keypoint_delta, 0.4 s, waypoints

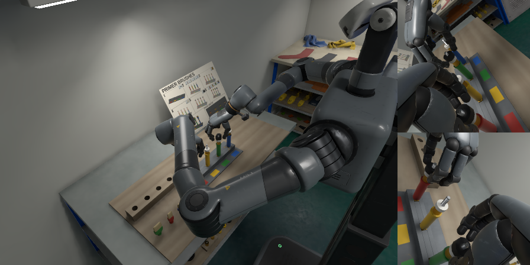R 47 717 857, 1 100 2, -100 1 0, 34, tips 17 22 123, 26 72 124, 6 73 125, -13 40 66. L -57 721 738, 0 100 -1, -60 0 -80, 34, tips 17 -21 123, 26 -72 124, 6 -72 124, -13 -40 66. Camera 875, -4 63 78, 100 6 0

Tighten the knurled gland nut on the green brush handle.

R499500500489500540512501458t500500500i500500500m500500500r500500500 L500500499534501497466500510t500500500i500500500m500501500r500500499
